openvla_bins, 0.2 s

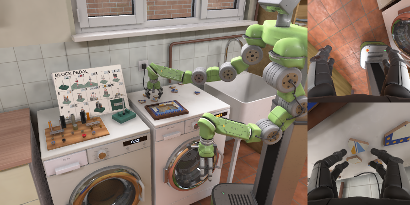R 4 -53 1765, 3 66 75, -100 0 4, 58, tips 18 -37 147, 18 37 147, -18 37 146, -18 -36 147. L 245 318 1162, 1 90 43, 5 -43 90, 126, tips 18 74 147, 18 -74 147, -18 -74 147, -18 74 147. Base. Camera 1603, -1 -90 -43

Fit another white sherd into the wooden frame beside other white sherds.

128 135 131 128 128 128 109 128 131 128 128 126 128 128 126 128 128 131 128 128 128 128 128 128 128 255 128 128 128 128 128 128 128 128 128 128 128 128 128 128 128
